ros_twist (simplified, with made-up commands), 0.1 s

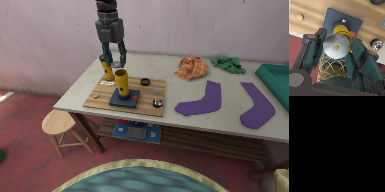R 558 187 237, 1 2 -100, 2 -100 -2, 46. Camera 130 9 485, 69 10 -72, 14 -99 0

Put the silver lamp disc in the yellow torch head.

twist: {linear: {x: -0.013, y: -0.028, z: -0.008}, angular: {x: 0.03, y: 0.00, z: 0.11}}
gripper: {position: 0.042}
